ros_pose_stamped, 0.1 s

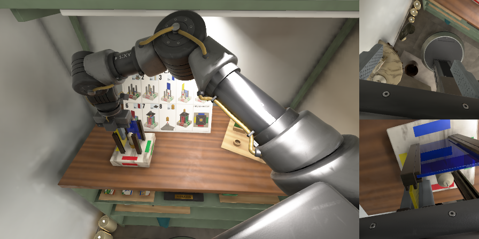R 549 50 100, -1 0 -100, -41 -91 0, 2. L 298 272 407, 16 7 -99, -13 -99 -9, 110. Base. Head -21 44. Camera 127 -29 539, 67 -27 -69, -37 -93 0
right_pose: {position: {x: 0.5486, y: 0.0495, z: 0.1000}, orientation: {x: -0.978, y: 0.209, z: 0.004, w: 0.001}}
right_gripper: {position: 0.0023}
left_pose: {position: {x: 0.2981, y: 0.2723, z: 0.4069}, orientation: {x: -0.994, y: 0.069, z: -0.078, w: 0.038}}
left_gripper: {position: 0.1100}
base: {forward: 0.0000, left: 0.0000, turn_left: 0.000}
head: {pan: -0.374, tilt: 0.763}

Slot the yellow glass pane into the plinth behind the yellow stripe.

right_pose: {position: {x: 0.5483, y: 0.0488, z: 0.0898}, orientation: {x: -0.978, y: 0.209, z: 0.003, w: 0.003}}
right_gripper: {position: 0.0003}
left_pose: {position: {x: 0.2977, y: 0.2713, z: 0.4072}, orientation: {x: -0.994, y: 0.069, z: -0.078, w: 0.039}}
head: {pan: -0.372, tilt: 0.763}
